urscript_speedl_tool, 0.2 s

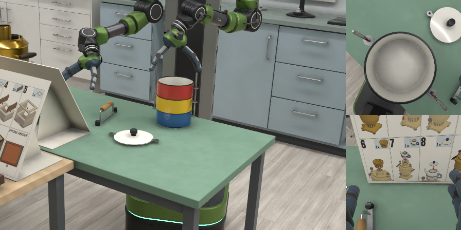R -337 528 1811, -34 57 -74, -91 1 42, 126, tips 0 -75 146, 12 74 147, -12 74 147. L 31 462 1823, 5 93 -35, -99 -1 -16, 126, tips 0 89 137, 12 -91 136, -12 -88 138. Base. Camera 670, 2 33 94, 100 -5 0

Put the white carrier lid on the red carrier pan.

speedl(in_tool([0.000, 0.000, 0.000, 0.00, 0.00, 0.00]), a=5) # right
rq_move(0) # right
set_thumb([0.000, 0.000, 0.000]) # right
set_index([0.000, 0.000, 0.000]) # right
set_middle([0.000, 0.000, 0.000]) # right
speedl(in_tool([0.038, 0.004, -0.094, 0.00, 0.00, 0.00]), a=5) # left
rq_move(0) # left
set_thumb([0.000, -0.006, 0.004]) # left
set_index([0.000, 0.017, 0.013]) # left
set_middle([0.000, 0.000, 0.000]) # left
set_base([0.000, 0.000, 0.00])
